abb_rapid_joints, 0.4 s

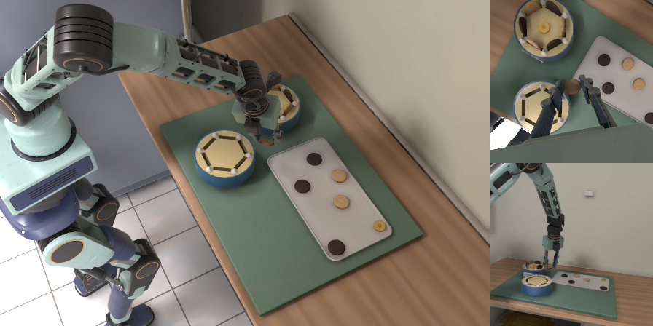R joints -105 -39 -135 106 -21 34 123, 478 -285 123, 30 8 -95, 55 -83 10, 40. Torso joints 392. Camera -89 -897 1180, 36 45 -82, 79 -62 1
MoveAbsJ [-105.5,-38.7,-135.0,106.4,-20.8,34.3,122.8], vmax, fine, tool0;
g_MoveTo 39.8;
Set_torso [392.5];

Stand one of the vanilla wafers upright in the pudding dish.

MoveAbsJ [-121.9,-35.5,-132.5,105.9,-43.6,58.3,150.4], vmax, fine, tool0;
g_MoveTo 39.4;
